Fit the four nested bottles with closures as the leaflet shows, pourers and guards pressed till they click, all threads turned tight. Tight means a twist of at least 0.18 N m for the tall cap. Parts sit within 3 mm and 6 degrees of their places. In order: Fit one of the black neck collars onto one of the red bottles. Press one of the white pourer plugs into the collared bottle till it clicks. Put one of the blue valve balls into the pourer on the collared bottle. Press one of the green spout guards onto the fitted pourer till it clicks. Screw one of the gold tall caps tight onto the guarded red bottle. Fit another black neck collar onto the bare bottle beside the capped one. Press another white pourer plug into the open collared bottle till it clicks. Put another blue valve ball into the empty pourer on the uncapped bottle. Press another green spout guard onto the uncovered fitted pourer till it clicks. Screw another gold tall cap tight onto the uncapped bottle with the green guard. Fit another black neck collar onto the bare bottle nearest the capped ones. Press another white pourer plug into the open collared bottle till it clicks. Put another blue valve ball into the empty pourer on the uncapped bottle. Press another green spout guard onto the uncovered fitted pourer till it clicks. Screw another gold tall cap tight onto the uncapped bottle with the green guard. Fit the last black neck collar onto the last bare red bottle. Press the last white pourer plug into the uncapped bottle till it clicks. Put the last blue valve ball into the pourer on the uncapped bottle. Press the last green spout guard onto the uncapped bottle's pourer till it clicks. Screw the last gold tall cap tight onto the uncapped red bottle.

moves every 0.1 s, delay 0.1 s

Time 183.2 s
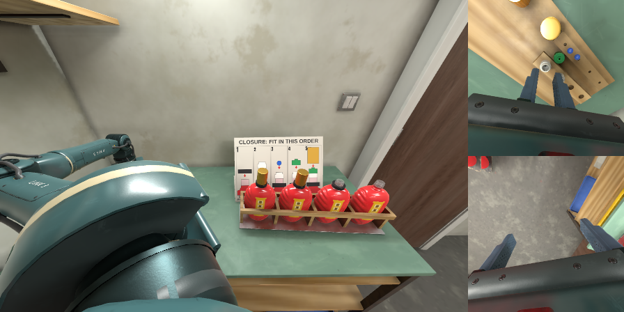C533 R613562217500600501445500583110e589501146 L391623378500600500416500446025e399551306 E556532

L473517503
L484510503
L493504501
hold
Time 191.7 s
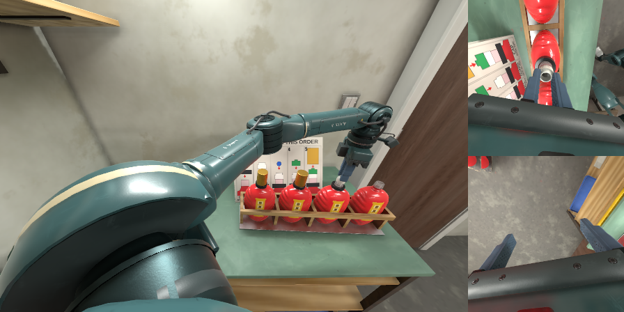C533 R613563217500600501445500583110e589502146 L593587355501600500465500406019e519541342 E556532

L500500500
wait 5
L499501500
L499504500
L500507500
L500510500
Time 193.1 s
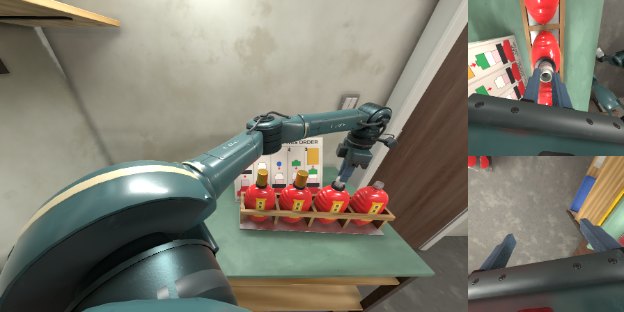C533 R614563217501600501445500583110e589502146 L593588356502600501465501406019e519542342 E556532

L499520500
L499521500
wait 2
L499513500
L499506500499500502510
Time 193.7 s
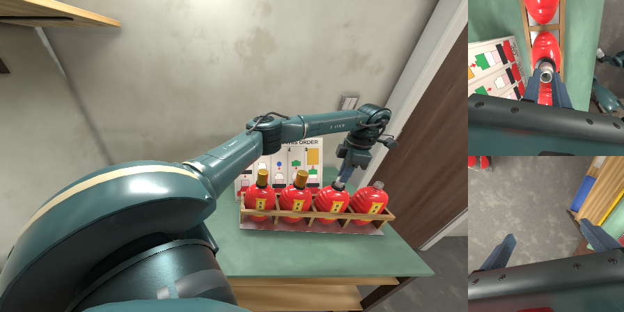C533 R614563217501600501445500583110e589502146 L593588355502600501466501406019e519542343 E556532

L499504501499500501506
L499504500
L499504499500500501500
hold
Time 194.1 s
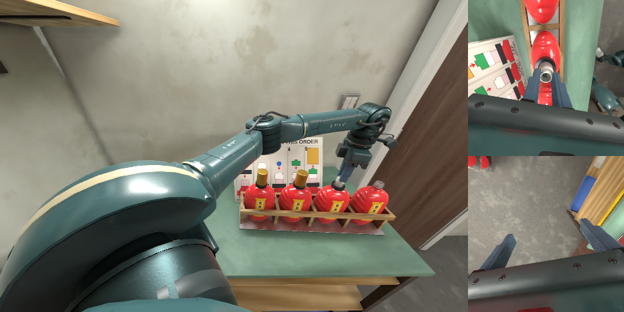C533 R614562217500600501445500583110e589502146 L593588355501600500466501406021e519541342 E556532

L500504500
L500503500
L500496500
L497487500
L483477501
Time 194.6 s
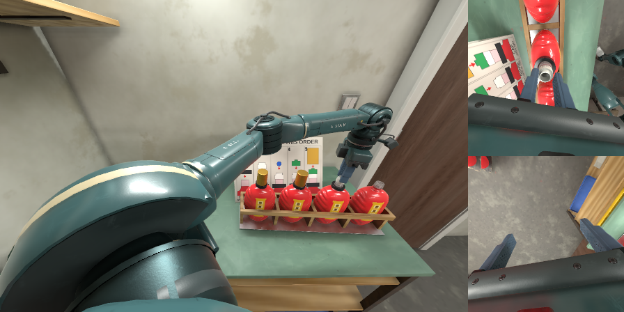C533 R613563217500600501445500583110e589502146 L593587355500600501466501406025e519541342 E556532

L465474502500498500500
L451478502500497500500
L446484502500496500500
L443490502499496500500
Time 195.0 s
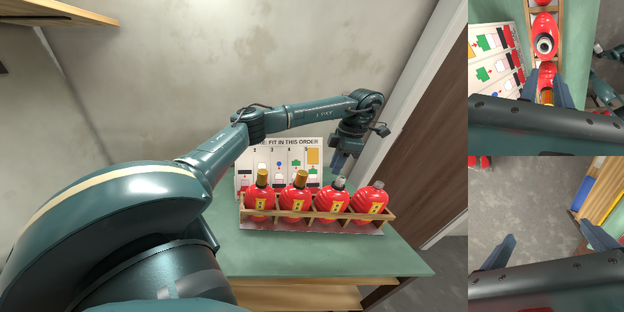C533 R613563217500600501445500583110e589502146 L577577356501600501468501405025e501538352 E556532

L442494502499495500500
L441499502499495501500
L442502502500496501500
L442504502500496501500
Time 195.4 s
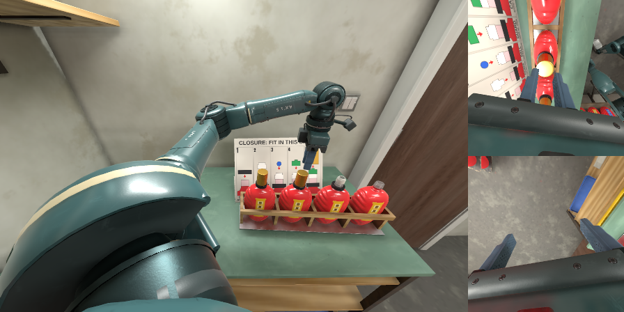C533 R613563217500600501445500583110e589502146 L553575357501600501475501403025e477540357 E556532

L442505502499495500500
L442507502499495500500
L442508502499496501500
L443510502500496501500
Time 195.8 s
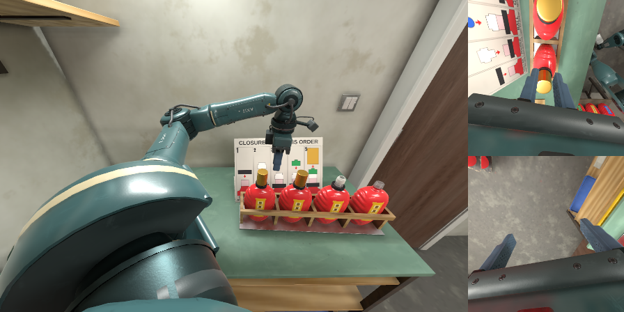C533 R613563217500600501445500583110e589502146 L529578357501600501481501402025e453542355 E556532

L443511502500496501500
L443512502500495500500
L444513502499495500500
L444514502499496501500
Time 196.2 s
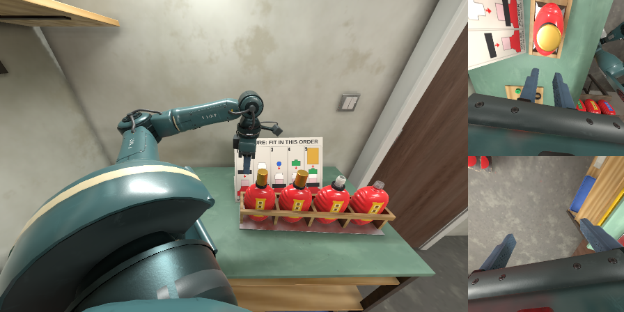C533 R613563217500600501445500583110e589502146 L505582358501600501487501401025e429542344 E556532

L444515502500496501500e453500462
L444516502500496500500e456501458
L445516502500496500500e462501457
L445517502500495500500e468498456
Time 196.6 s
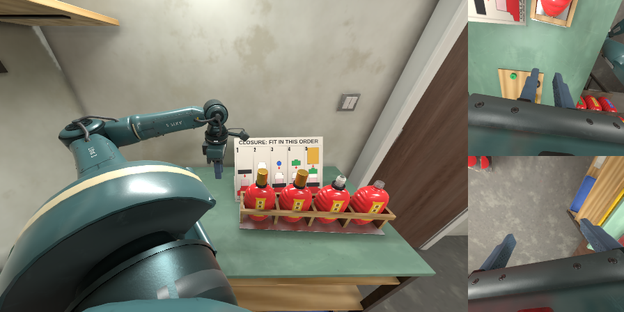C533 R613562217500600501445500583110e589501146 L481589359501600500493501400025e410542327 E556532

L446518502500495501500e471500456
L446518502500496501500
L446519502500496500500
L445521502500496500500
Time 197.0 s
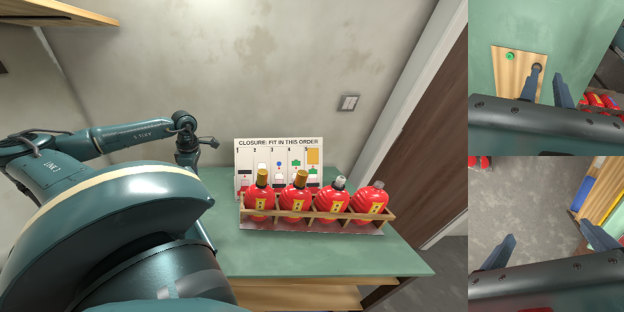C533 R613563217500600501445500583110e589502146 L458597360500600501500501400025e400541309 E556532

L446521502500495500500e488502465
L447521502500495501500e491505470
L447522502500496501500
L447522502500496500500
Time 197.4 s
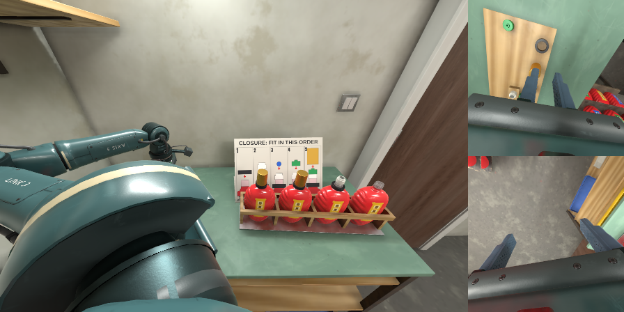C533 R613563217500600501445500583110e589502146 L436606361500600500506500400025e396542296 E556532

L447523502500496500500e496504482
Re500501500 L447523502500496501500e498508487
L448524502500495501500e499510491
L448525502501495500500e500511495
